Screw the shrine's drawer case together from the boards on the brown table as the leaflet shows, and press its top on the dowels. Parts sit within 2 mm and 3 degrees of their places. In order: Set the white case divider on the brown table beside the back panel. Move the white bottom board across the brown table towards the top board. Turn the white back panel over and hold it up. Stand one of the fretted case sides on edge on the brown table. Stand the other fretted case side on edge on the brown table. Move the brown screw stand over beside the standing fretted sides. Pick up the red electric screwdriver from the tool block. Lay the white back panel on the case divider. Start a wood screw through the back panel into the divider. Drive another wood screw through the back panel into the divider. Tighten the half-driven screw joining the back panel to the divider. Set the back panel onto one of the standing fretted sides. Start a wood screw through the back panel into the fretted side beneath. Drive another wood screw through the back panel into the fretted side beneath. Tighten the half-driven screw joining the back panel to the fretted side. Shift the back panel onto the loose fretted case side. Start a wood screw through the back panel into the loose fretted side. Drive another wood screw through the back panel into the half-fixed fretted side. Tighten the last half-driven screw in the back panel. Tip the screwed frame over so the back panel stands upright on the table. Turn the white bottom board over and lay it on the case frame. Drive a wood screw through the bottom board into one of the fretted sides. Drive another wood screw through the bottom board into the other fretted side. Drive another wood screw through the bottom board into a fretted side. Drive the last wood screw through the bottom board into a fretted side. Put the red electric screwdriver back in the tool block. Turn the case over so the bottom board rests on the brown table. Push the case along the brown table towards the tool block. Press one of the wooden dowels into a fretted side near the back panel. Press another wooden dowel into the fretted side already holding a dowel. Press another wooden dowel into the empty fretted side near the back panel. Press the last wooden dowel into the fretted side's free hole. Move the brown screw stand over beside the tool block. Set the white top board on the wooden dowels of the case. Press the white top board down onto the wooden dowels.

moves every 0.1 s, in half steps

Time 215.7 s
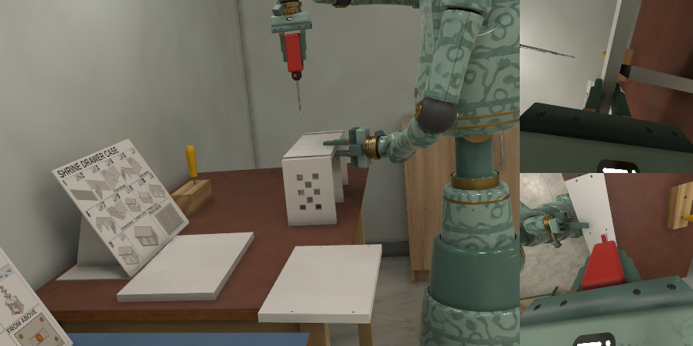C512 R525517705500600500402500520042e568471762 L539583696410500544500600500017e598553606

L507504498502500501500
L506502500
L506500500
hold
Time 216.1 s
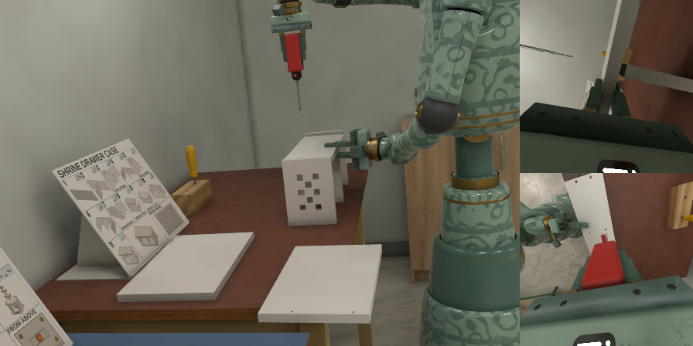C512 R525517705500600500402500520042e568471762 L540585695410500544500600500017e598553606

hold
hold
L500498500
L498500499502502501500
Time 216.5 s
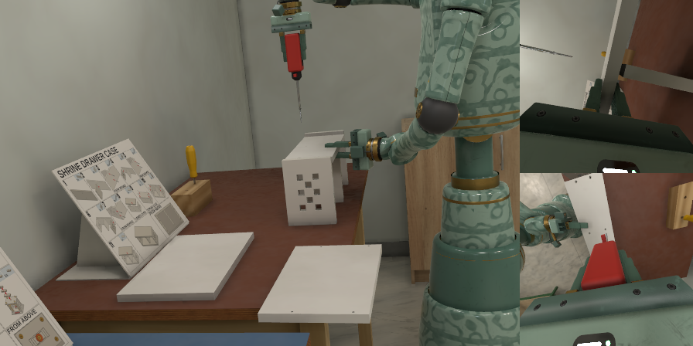C512 R525517705500600500402500520042e568471762 L540585695410500544500600500017e598553606

L501502498
L501502498
hold
hold
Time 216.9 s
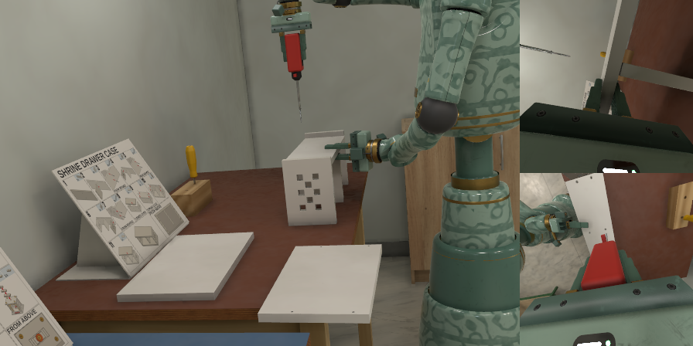C512 R525517705500600500402500520042e568471762 L540586695410501544501600500017e598553606

hold
L501500498500500500500
L501506498498500499500
L503512500497500497500
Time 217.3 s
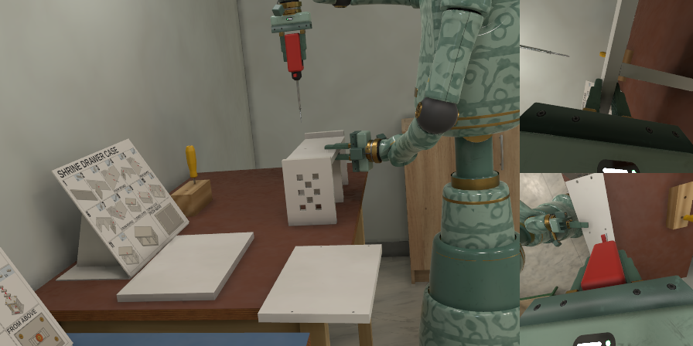C512 R525517705500600500402500520042e568471762 L540586695410501545501600499017e598553606

L502518501494498495500
L501518498492498494500
hold
L500516497
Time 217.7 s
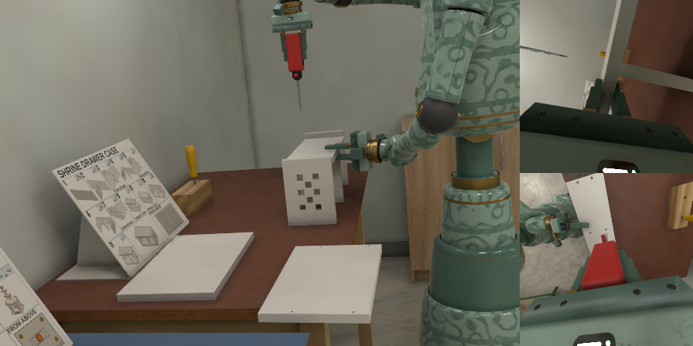C512 R525517705500600500402500520042e568471762 L540586696410501544501600499017e598553607

hold
hold
L500516497494500495500
hold
hold
